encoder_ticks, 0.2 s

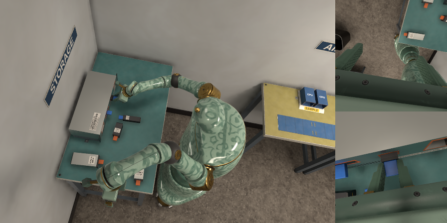R joints 45 37 -41 94 55 -85 60, 609 -266 107, 60 1 -80, 2 -100 1, 25. L joints 150 -8 105 50 -31 164 58, 428 388 611, 0 0 -100, 0 -100 0, 110. Torso joints 357. Base. Camera 330 559 1654, -4 -46 -89, -98 -15 13
2565,2470,1578,3116,2678,1082,2727,25,3750,1953,3245,2621,1690,3919,2713,110,357,0,0,2048

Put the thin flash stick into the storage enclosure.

2590,2442,1574,3051,2657,1123,2688,0,3747,1958,3251,2610,1686,3924,2715,110,356,0,0,2048
